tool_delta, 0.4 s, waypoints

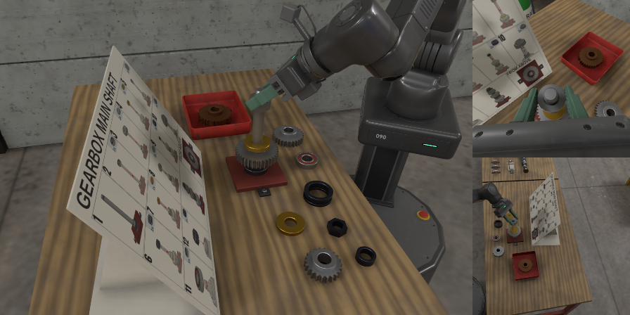R 50 352 638, -63 70 32, 45 0 89, 41. Base. Camera 537, 1 61 79, 100 -2 0

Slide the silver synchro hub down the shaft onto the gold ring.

R449500551500499500490
